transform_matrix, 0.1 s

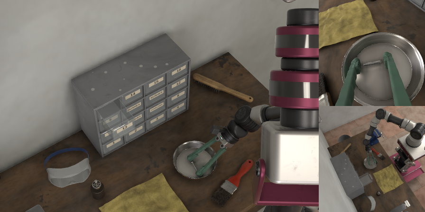R 500 -79 31, 13 75 -65, 99 -17 0, 54. Camera -264 580 1702, 51 -33 -80, -56 -83 -1
matrix: 0.112 0.985 0.130 0.500 0.644 -0.171 0.746 -0.079 0.757 0.000 -0.654 0.031; gripper: 0.054

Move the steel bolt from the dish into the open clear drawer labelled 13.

matrix: 0.112 0.985 0.130 0.500 0.647 -0.172 0.743 -0.079 0.754 0.000 -0.656 0.028
